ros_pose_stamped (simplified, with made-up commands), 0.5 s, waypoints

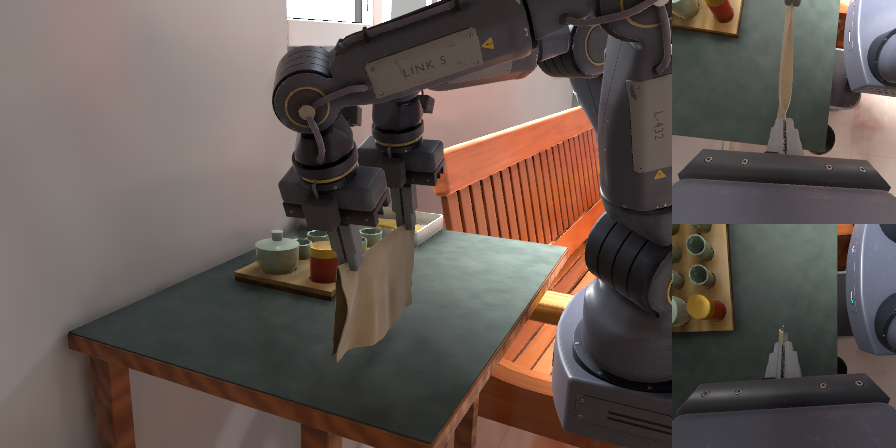R 382 179 168, 1 -31 -95, -100 -5 0, 2. L 371 373 167, 1 -42 -91, -100 -5 1, 2. Base. Camera 31 1024 411, 47 -84 -27, -87 -49 0
right_pose: {position: {x: 0.3820, y: 0.1789, z: 0.1677}, orientation: {x: 0.716, y: -0.680, z: 0.113, w: 0.108}}
right_gripper: {position: 0.0021}
left_pose: {position: {x: 0.3714, y: 0.3729, z: 0.1668}, orientation: {x: 0.707, y: -0.673, z: 0.152, w: 0.155}}
left_gripper: {position: 0.0020}
base: {forward: 0.0000, left: 0.0000, turn_left: 0.000}

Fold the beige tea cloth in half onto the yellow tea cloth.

right_pose: {position: {x: 0.3929, y: 0.0800, z: 0.1714}, orientation: {x: 0.743, y: -0.650, z: 0.116, w: 0.104}}
right_gripper: {position: 0.0018}
left_pose: {position: {x: 0.3673, y: 0.2701, z: 0.1700}, orientation: {x: 0.736, y: -0.640, z: 0.150, w: 0.161}}
left_gripper: {position: 0.0000}
